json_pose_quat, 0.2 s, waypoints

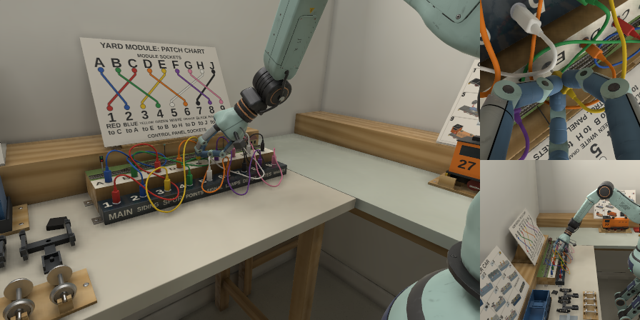R 603 2 95, 49 50 -72, 49 52 69, 4, tips 0 -6 143, 12 4 146, -11 4 146. Base. Camera -39 349 326, 76 -56 -33, -58 -81 4
{"arm": {"position": [0.603, 0.002, 0.095], "rotation": [0.144, 0.344, 0.861, 0.346], "gripper": 0.004, "thumb": [0.000, -0.006, 0.143], "index": [0.012, 0.004, 0.146], "middle": [-0.011, 0.004, 0.146]}, "base": [0.000, 0.000, 0.000]}

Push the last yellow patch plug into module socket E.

{"arm": {"position": [0.604, 0.002, 0.092], "rotation": [0.144, 0.344, 0.861, 0.347], "gripper": 0.000, "thumb": [0.000, -0.002, 0.141], "index": [-0.001, 0.000, 0.139], "middle": [0.001, -0.001, 0.139]}}
